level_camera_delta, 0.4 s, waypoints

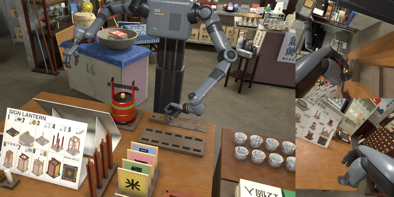R -468 662 1499, 0 100 0, -60 0 -80, 38, tips 17 19 123, 26 74 125, 6 74 124, -13 40 67. L 152 889 1267, -65 75 -11, 47 28 -84, 4, tips 16 -32 123, 25 -61 125, 6 -44 75, -13 -41 67. Base. Camera 938, 2 51 86, 100 -4 0

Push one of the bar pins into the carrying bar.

R500500500500500500501t500500500i500499500m500500500r500500499 L499501501500500500497t501498500i500502500m500500500r500500500 B500500500
